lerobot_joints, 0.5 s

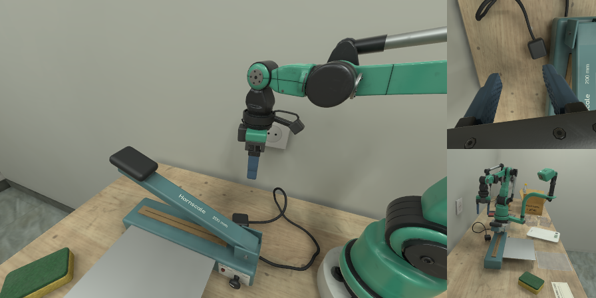R joints -8 -13 100 0 90 -27, 250 35 186, 1 0 -100, -58 81 -1, 45. Camera 67 281 409, 64 -56 -52, -66 -75 0
{"j1.pos": -8.1, "j2.pos": -13.0, "j3.pos": 99.7, "j4.pos": -0.3, "j5.pos": 89.7, "j6.pos": -27.4, "grip.pos": 59}

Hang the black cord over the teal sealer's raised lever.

{"j1.pos": -14.3, "j2.pos": -1.1, "j3.pos": 129.1, "j4.pos": 0.0, "j5.pos": 90.0, "j6.pos": -32.3, "grip.pos": 59}
